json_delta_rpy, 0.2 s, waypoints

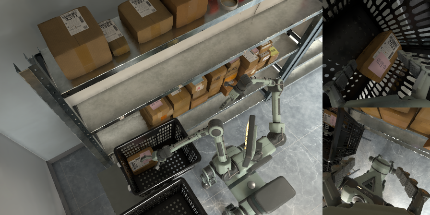R 404 -11 1201, 4 33 -94, 21 -92 -32, 116. L 404 583 942, 23 48 -85, 48 70 52, 116. Camera -77 695 2669, 41 -21 -89, -51 -86 -4

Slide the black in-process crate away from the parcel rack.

{"right": {"position": {"x": 0.3, "y": -0.1, "z": -0.1}}, "left": {"position": {"x": -2.2, "y": 16.3, "z": 6.0}, "rotation": {"roll": 2.9, "pitch": 4.8, "yaw": -6.9}}}
